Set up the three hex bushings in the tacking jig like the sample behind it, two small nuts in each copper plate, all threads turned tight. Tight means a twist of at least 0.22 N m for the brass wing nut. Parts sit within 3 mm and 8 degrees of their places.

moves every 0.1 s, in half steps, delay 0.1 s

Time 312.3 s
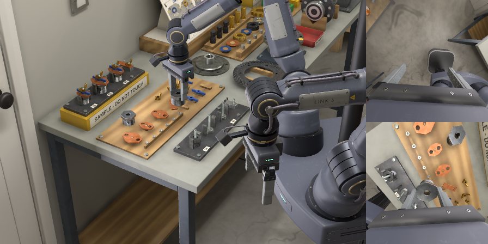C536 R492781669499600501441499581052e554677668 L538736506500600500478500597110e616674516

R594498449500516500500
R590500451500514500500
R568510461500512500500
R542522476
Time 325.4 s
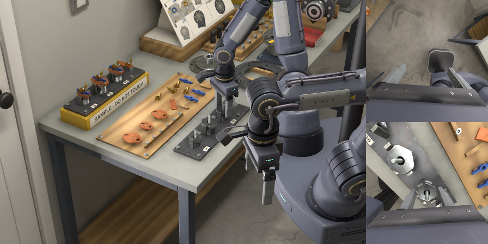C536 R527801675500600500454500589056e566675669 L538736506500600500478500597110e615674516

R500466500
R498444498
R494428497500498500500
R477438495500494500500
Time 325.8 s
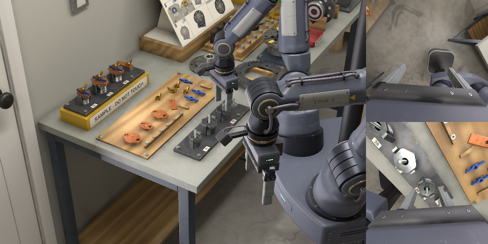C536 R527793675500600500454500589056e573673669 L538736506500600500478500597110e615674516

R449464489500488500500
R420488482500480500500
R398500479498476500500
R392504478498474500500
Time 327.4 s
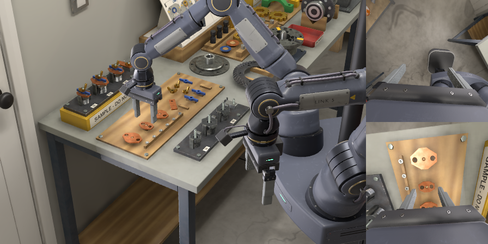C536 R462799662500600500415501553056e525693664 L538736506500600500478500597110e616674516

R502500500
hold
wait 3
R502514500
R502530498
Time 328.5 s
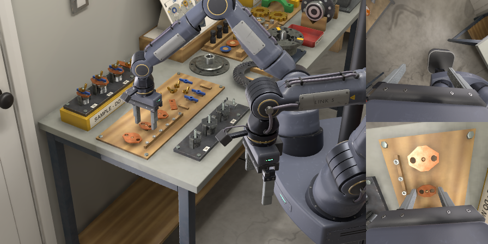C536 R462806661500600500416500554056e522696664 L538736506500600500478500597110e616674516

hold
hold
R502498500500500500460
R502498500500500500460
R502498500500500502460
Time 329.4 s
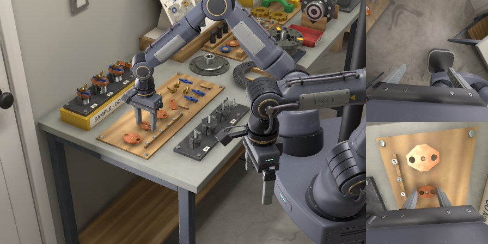C536 R462807661500600500415500553049e521696664 L538736506500600500478500597110e616674516

R502498500500500500490
hold
hold
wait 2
R502474500
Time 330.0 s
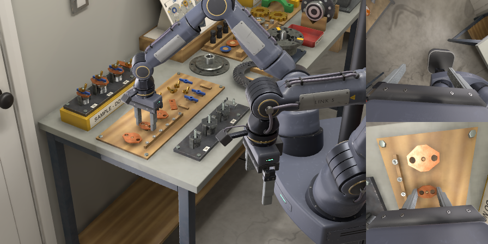C536 R462807661500600500416500553049e521696664 L538736506500600500478500597110e616674516

R507448497
R522424487
R544416476
R571436460
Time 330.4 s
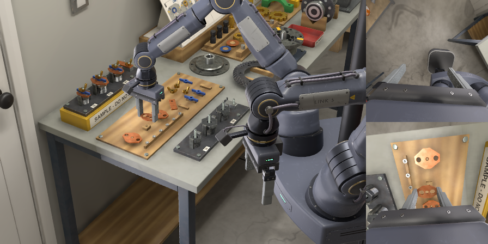C536 R465795660499600500416499554049e527691664 L538736506500600500478500597110e616674516

R593466447
R604488440
R604498440
R599502444
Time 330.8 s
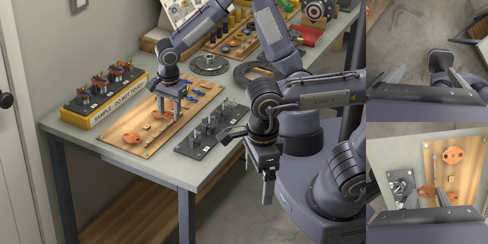C536 R485788648499600500416499554049e542680663 L538736506500600500478500597110e616674516

R590504449
R568508461
R542510476
R520510491
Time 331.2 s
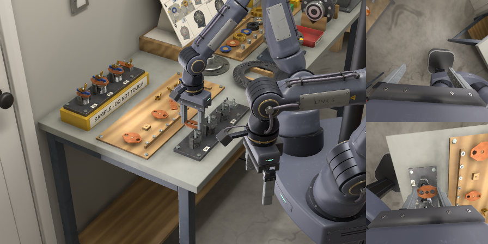C536 R502790638499600500416499554049e552676662 L538736506500600500478500597110e615674516

R508506497
hold
R502500500
hold
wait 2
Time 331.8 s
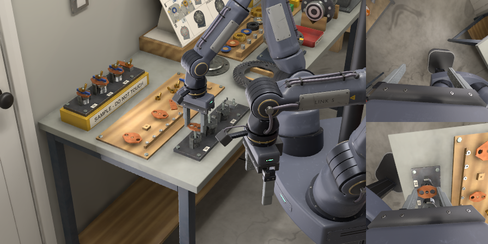C536 R503791637500600500416500554049e552676662 L538736506500600500478500597110e615674516

R502500500
R502504500
R502508500
R502510500
R502510500
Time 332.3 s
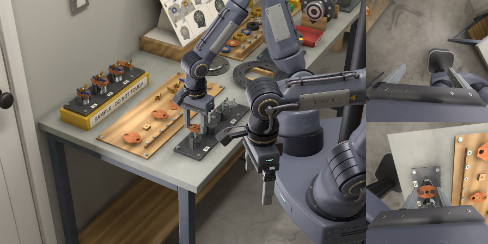C536 R503792637500600500416500553049e551676662 L538736506500600500478500597110e615674516

R502508500
R502508500
R502510500
R502510500
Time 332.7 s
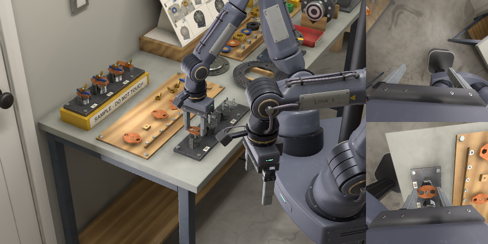C536 R503794637500600500416500554049e549677661 L538736506500600500478500597110e615674516

R502508500
R502508502
R502510502
R502510500
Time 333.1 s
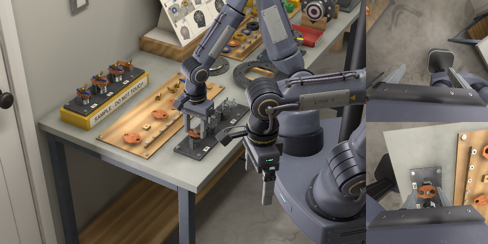C536 R503797637500600500416500553049e547677661 L538736506500600500478500597110e615674516

R502508500
R502508500
R502508500
hold
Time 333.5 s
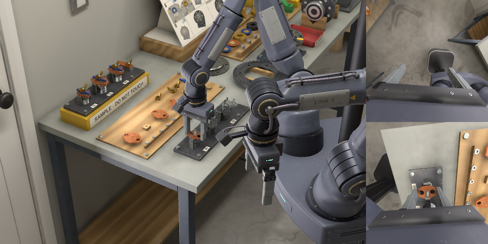C536 R503799637500600500415500553049e545678660 L538736506500600500478500597110e616674516

hold
hold
R502500500500500500510
R502500500500500500509
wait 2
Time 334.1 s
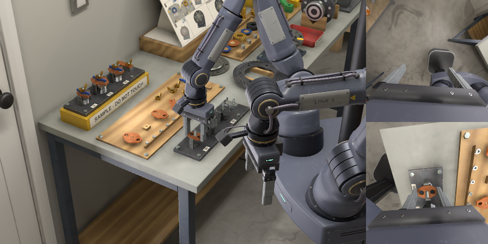C536 R503800637500600500416500554049e545678660 L538736506500600500478500597110e616674516

hold
hold
R502488500
R502468500
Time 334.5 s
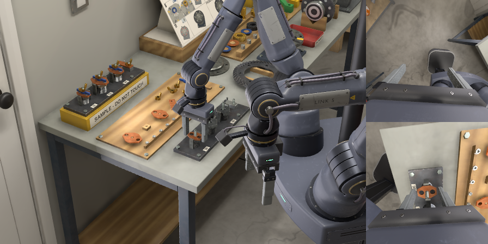C536 R503800637500600500416500554058e545678660 L538736506500600500478500597110e615674516

R498448502
R492436503
R473442504500500500518
R446468508
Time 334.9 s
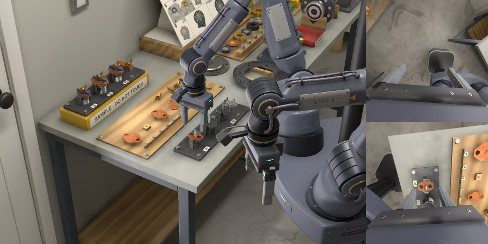C536 R502788638500600500416500554058e552676662 L538736506500600500478500597110e616674516

R420492510
R403502514
R394506517
R392506517
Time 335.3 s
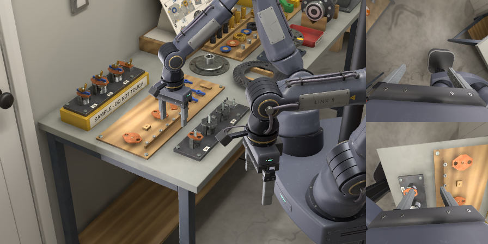C536 R483786640500600500416500554074e544679661 L538736506500600500478500597110e616674516

R395510515
R394514517
R407528515
R432544510
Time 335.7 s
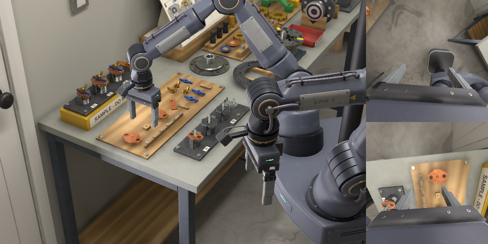C536 R460789644500600500416500554076e527689658 L538736506500600500478500597110e616674516

R456548508
R481536503
R496520501
R500510500
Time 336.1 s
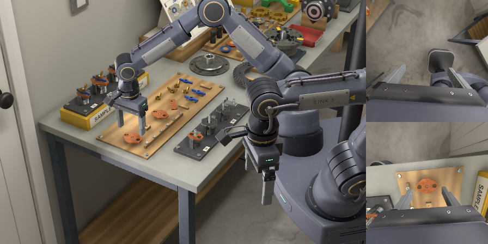C536 R452798645500600500416500554076e518698656 L538736506500600500478500597110e616674516

R502504500
hold
hold
hold
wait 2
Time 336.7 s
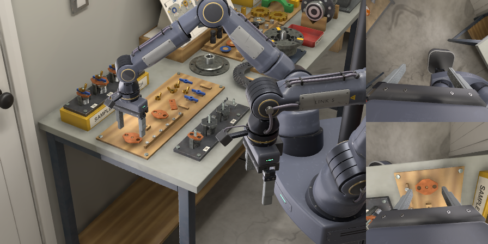C536 R452799645500600500416500554076e517698656 L538736506500600500478500597110e616674516

R502514500
R502530498500498500500
R502532500
R502522500
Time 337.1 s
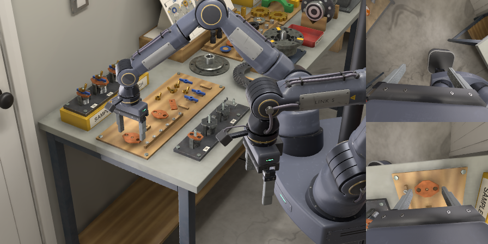C536 R452804644500600500415500553076e516700656 L538736506500600500478500597110e616674516

R502514500
hold
R502502500
R502500500500500500460
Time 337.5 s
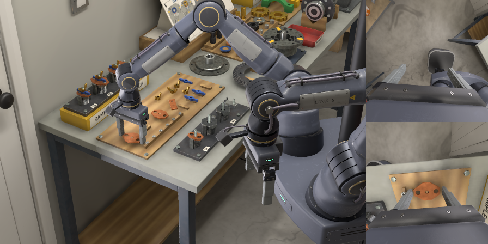C536 R452806645500600500415500553076e514701656 L538736506500600500478500597110e616674516

R502498500500500500460
R502498500500500500460
hold
R502498500500500500460
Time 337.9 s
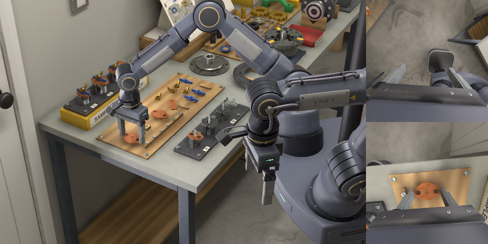C536 R452806645500600500415500553067e514701656 L538736506500600500478500597110e616674516

R502498500500500500490
R500498500500500500490
R500498500500500500490
R502498500
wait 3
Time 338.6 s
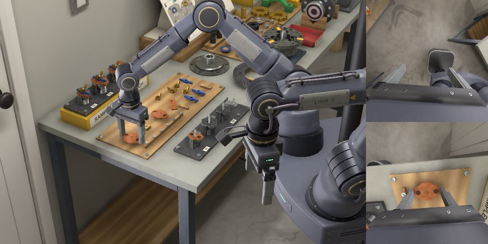C536 R452806645500600500415500553067e514701656 L538736506500600500478500597110e616674516

hold
R502478500
R504456501
R518432503
R538420506
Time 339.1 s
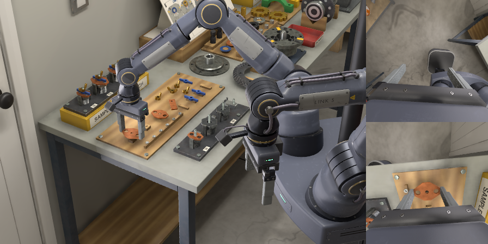C536 R452800645500600500415500553067e516699656 L538736506500600500478500597110e616674516

R563430511
R587456515
R602480519
R608494520
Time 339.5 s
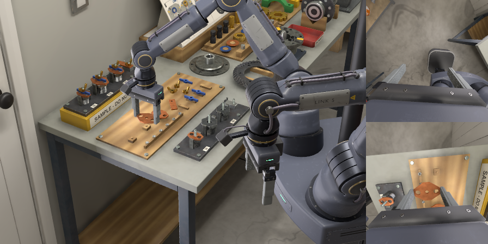C536 R467788647500600500415500553067e529687660 L538736506500600500478500597110e616674516

R610500520
R612500520
R612500520
R610500520
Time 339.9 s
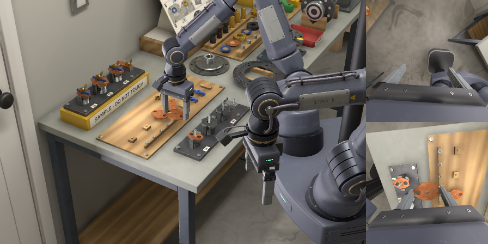C536 R491788652500600500415500553067e546679664 L538736506500600500478500597110e616674516

R601500517
R589502515
R563502511
R539502508
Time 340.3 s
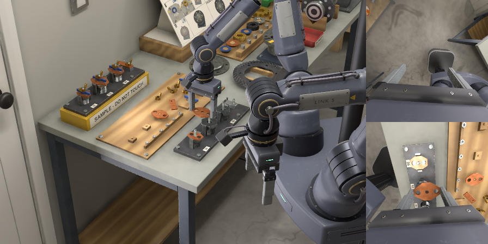C536 R511789655500600500415500553067e563675668 L538736506500600500478500597110e615674516

R519502505
R510502501
R504500501
hold
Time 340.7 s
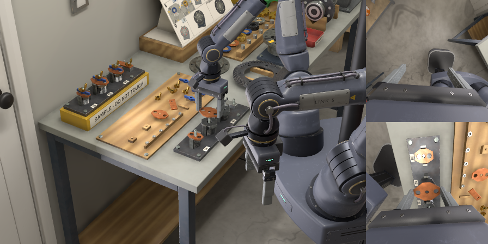C536 R515789656500600500415500553067e567674668 L538736506500600500478500597110e615674516

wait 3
R500500500
R500504500
R502508500
R504508501
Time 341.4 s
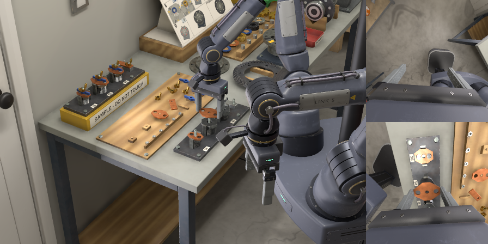C536 R515790656500600500415500553067e567674668 L538736506500600500478500597110e615674516

R502508500
R502510500
R502510500
R502510500
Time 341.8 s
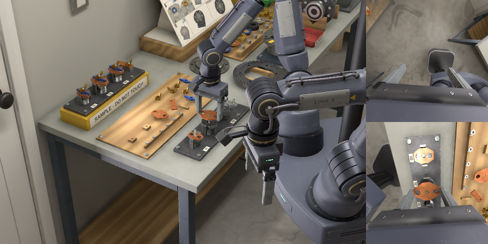C536 R515792656500600500415500553067e565674668 L538736506500600500478500597110e615674516

R502510500
R502508500
R502508500
R502510500
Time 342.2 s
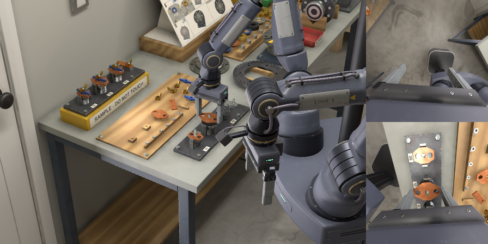C536 R515795656500600500415500553067e562675668 L538736506500600500478500597110e615674516

R502510500
R502508500
R500508500
R500508500
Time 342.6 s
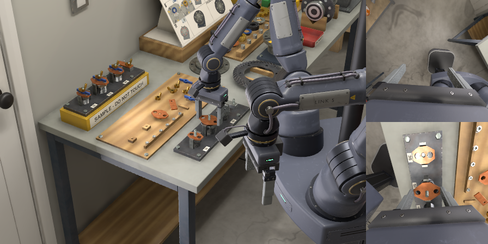C536 R515797656500600500415500553067e560675667 L538736506500600500478500597110e615674516

R502504500
hold
hold
R502500500500500500510
R502500500500500500509
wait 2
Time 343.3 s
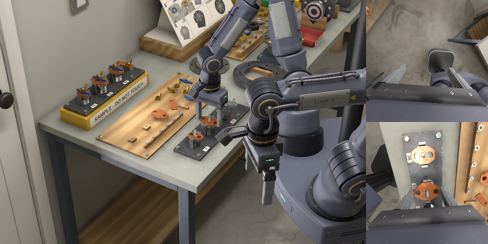C536 R515798656500600500415500553067e558676667 L538736506500600500478500597110e615674516

hold
hold
R502486500
R502464500
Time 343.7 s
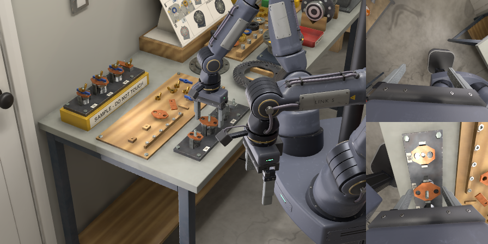C536 R515798656500600500415500553076e558676667 L538736506500600500478500597110e615674516

R495448503
R484442510
R463454521500500500493
R436480535
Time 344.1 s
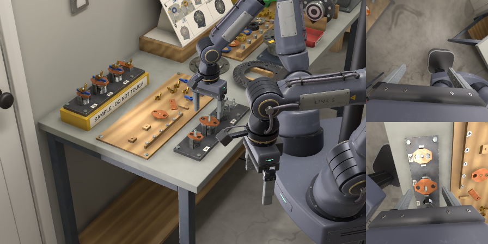C536 R513789657500600500415500553076e567674668 L538736506500600500478500597110e615674516

R414500548
R403508555
R399510556
R401512556
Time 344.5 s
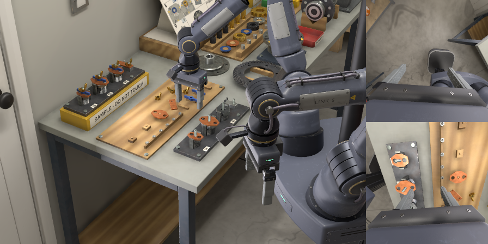C536 R499786665501600500415500553069e555677668 L538736506500600500478500597110e616674516

R410524551
R425542542
R452548527
R478542513
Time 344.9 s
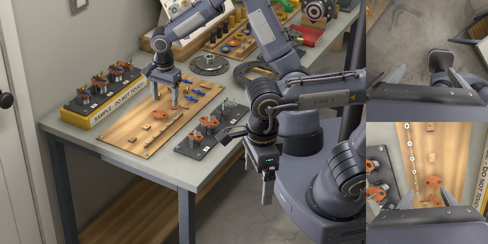C536 R476793677501600500415501553069e537686669 L538736506500600500478500597110e616674516

R495526503
R500512500
R502504500
hold
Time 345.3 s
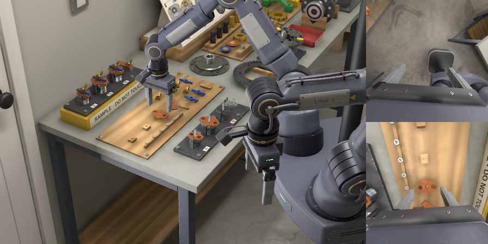C536 R473799679500600500415500553069e532690670 L538736506500600500478500597110e616674516

hold
hold
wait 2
R502516498
R502530498
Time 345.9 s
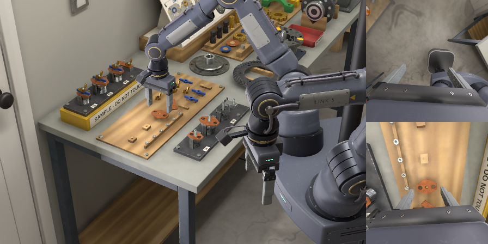C536 R473799679500600500415500553069e532690670 L538736506500600500478500597110e616674516

R502532500
R502524500
R502512498
R502504498
